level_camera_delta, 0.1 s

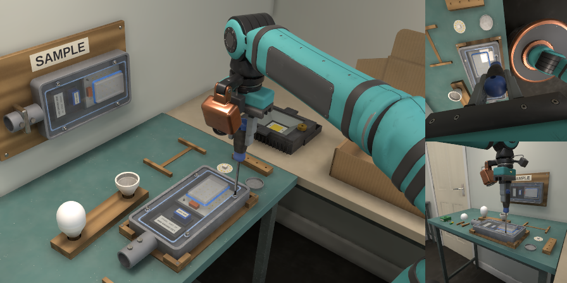R 88 538 839, 0 100 0, 82 0 -57, 31. Camera 751, 3 55 83, 100 -5 0

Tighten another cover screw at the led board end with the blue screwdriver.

R500501500500559500491
